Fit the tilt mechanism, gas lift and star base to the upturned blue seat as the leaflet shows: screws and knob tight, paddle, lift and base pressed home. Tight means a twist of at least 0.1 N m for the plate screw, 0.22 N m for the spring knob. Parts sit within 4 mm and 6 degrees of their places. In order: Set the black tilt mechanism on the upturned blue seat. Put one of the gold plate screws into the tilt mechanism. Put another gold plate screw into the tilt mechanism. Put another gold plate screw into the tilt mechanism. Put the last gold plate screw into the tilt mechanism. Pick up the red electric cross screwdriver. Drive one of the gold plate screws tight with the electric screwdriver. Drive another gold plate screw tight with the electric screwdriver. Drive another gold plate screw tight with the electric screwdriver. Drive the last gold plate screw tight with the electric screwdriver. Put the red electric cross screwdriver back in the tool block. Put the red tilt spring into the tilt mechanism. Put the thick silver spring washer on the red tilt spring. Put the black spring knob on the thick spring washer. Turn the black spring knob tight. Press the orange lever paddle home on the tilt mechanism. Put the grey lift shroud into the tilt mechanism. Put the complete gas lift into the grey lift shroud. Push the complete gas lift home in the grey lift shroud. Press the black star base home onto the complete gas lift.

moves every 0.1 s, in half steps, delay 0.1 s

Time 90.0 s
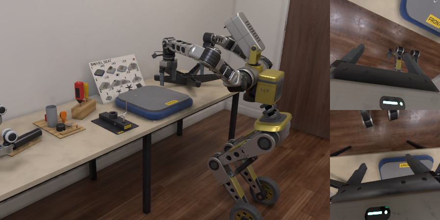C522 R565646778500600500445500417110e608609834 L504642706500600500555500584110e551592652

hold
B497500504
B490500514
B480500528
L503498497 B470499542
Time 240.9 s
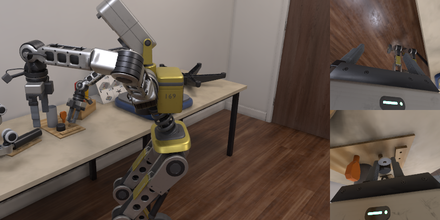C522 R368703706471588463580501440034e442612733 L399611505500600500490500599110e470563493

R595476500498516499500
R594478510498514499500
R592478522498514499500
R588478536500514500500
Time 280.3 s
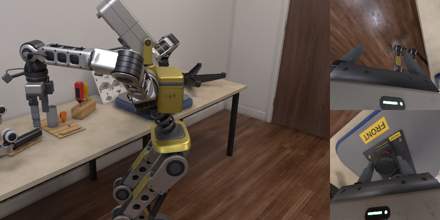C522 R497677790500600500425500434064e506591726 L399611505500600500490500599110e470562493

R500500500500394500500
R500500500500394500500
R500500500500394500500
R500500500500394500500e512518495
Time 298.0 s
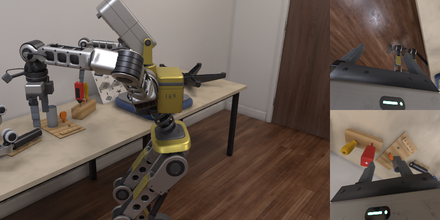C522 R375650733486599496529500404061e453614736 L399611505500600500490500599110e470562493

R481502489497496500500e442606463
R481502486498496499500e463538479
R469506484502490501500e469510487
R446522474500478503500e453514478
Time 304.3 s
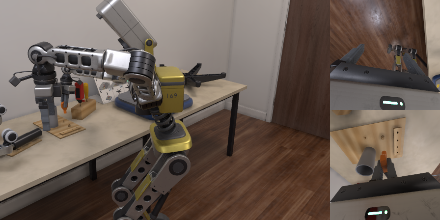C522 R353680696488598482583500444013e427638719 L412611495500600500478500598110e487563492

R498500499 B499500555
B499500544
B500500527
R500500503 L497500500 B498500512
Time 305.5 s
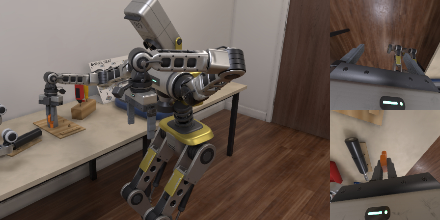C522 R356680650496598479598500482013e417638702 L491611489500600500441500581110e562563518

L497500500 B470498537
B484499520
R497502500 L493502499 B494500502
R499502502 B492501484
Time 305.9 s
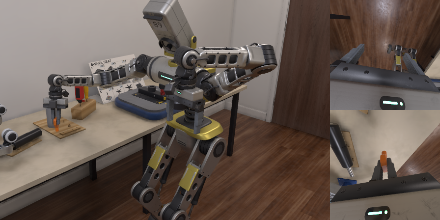C522 R364680643498598479600500491013e419638701 L513611496499600500434500575110e577563528

L497500500 B482501467
R502498507 L500496503 B471501453
B463502443
L499500502 B458502436
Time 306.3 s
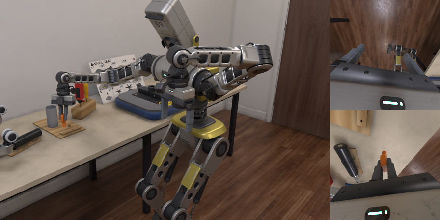C522 R373680667496598479598500480013e438637722 L504611503500600500442500582110e571562528

B456502433
B458503434
B462503439
B469502449
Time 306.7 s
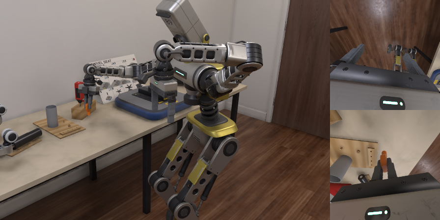C522 R398680707492598480592500461013e473637747 L494610520500600500460500592110e564562531

B477501463
B487500479
L500502497
R498502496 L501502496
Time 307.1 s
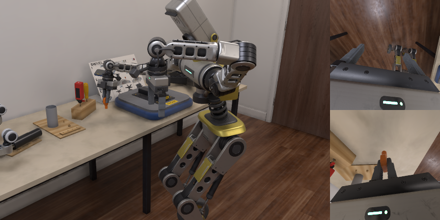C522 R414680724490598481588500452013e487637755 L490610529500600500469500595110e562562532

hold
hold
R499498502
hold
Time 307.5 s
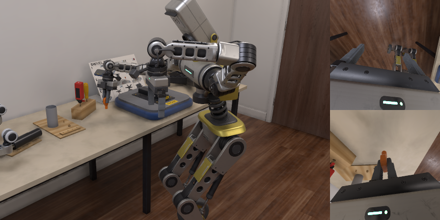C522 R413680723490598482588500452013e486638754 L490611528500600500469500595110e562563532

hold
R509496511
R520494526500502500500
R534490546500504500500
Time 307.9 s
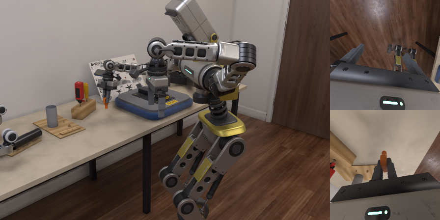C522 R414679725490598482588500452013e489636757 L490611528500600500469500595110e562563532

R547488562500504500500e554460544
R552484569e558480534
R554482568500504500500e558504521
R558484574e562516514
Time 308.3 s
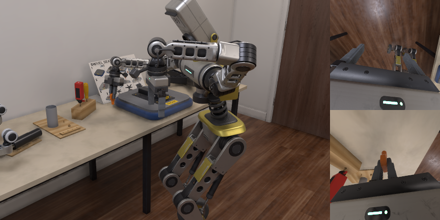C522 R424676739489598482586500450013e502632765 L490611528500600500469500595110e562563532

R561484579501504498500e562518508
R564484582500506497500
R565484583500506497500
R565484583501506498500e553508503
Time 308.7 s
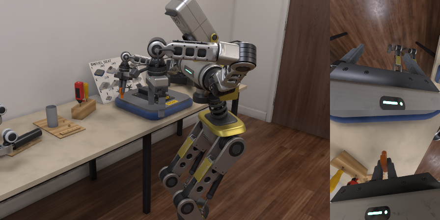C522 R437672756488598482584500446013e514637765 L490611528500600500469500595110e562563532

R565484583501506498500e553490509
R564484582501504498500e549486508
R564484582501504498500e544482507
R564484582501506498500e539486504
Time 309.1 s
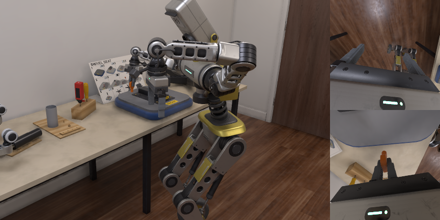C522 R450668774488598483582500443013e525634767 L490611528500600500469500595110e562563532

R564482582498506499500
R564482582500506500500
R561484582501506498500
R564484582501504498500
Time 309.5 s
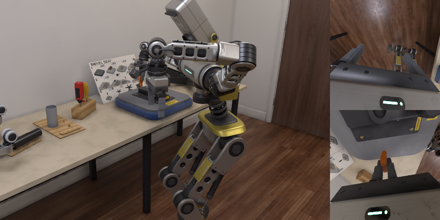C522 R464664793487598483580500440013e531632768 L490611528500600500469500595110e562563532

R562482581501504498500
R564484582501506498500
R563484583500506500500
R563482583500506500500
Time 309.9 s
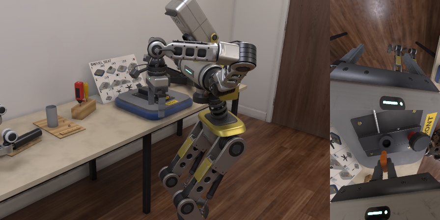C522 R478660811487598483578500437013e531626770 L490611528500600500469500595110e562563532

R563482583501506498500e474460512
R556486575e461462508
R547494562501504498500e455458509
R538500551e452450506
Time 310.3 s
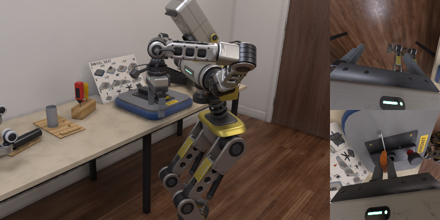C522 R490656828485598483575500434013e524617772 L490611528500600500469500595110e562563532

R523516531e465470501
R509528511
R502520504
R502508501
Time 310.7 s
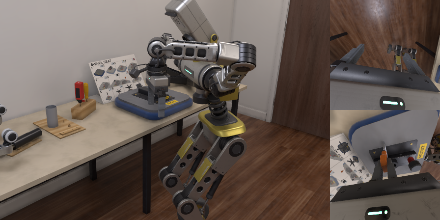C522 R494659833486598484575500434013e519614772 L490611528500600500469500595110e562563532

hold
hold
R500512500
R500522497
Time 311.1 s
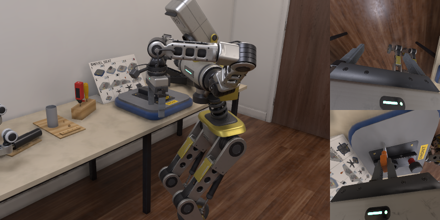C522 R494661833486598484575500434013e519614772 L490611528500600500469500595110e562563532

R498522496
R498518499
R500518500
R500516500
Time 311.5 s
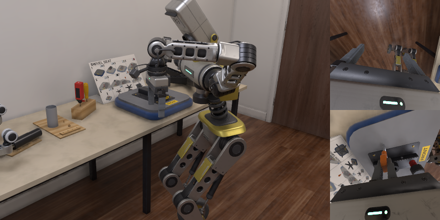C522 R494665833486598484575500434013e520617772 L490611528500600500469500595110e562563532

R500510500
hold
hold
R500508500
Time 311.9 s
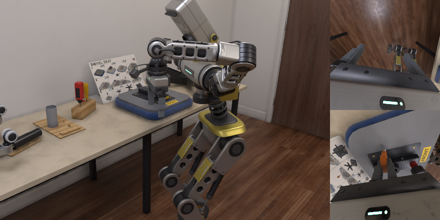C522 R494667833486598484575500434013e520618772 L490611528500600500469500595110e562563532

R500518500
R500522500
R500524500
R502532501
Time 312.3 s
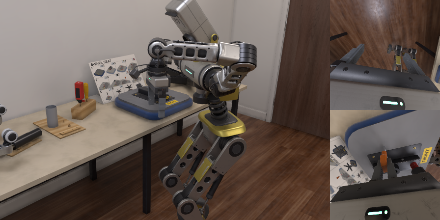C522 R494668833486598485575500434013e520618772 L491611528500600500469500595110e562563532

R502538501
R502540501
R500542503
hold
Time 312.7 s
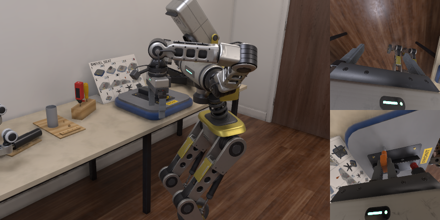C522 R494668833487598485575500434013e519618772 L491611527500600501469499595110e562563532

hold
hold
R500536503
R500530503
R499518502
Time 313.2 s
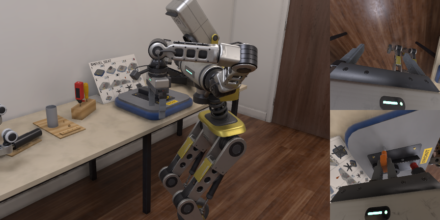C522 R494668833487598485575500434013e519618772 L491611527500600500469499595110e562563532

R499506502
R499500502
R497494500
hold
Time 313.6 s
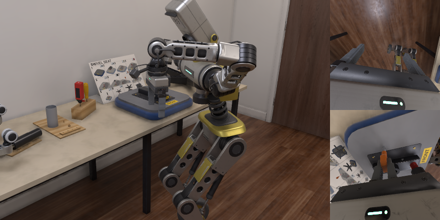C522 R494668833486598484575500434013e520618772 L490611528500600500469500595110e562563532

hold
hold
R497494500500502500525
hold
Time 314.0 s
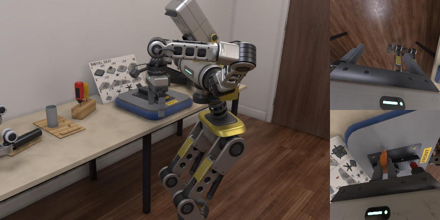C522 R494668833486598484575500434028e520618772 L490610528500600500469500595110e562563532

hold
hold
R500498500
R500490500
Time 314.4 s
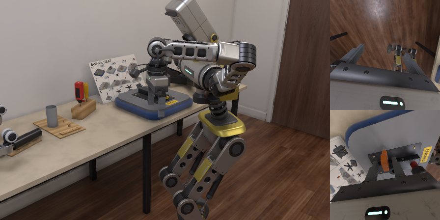C522 R494667833486598484574500433038e520618772 L490611528500600500469500595110e562563532

R500478500
R500456500
R500438500
R500434500
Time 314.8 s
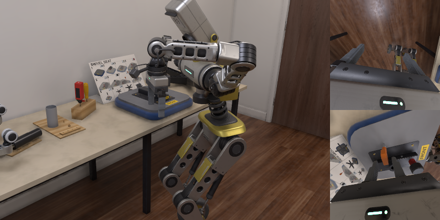C522 R494658833486598484574500433038e520613772 L490611528500600500469500595110e562563532

R500436500
R500450500
R501470498
R500486500
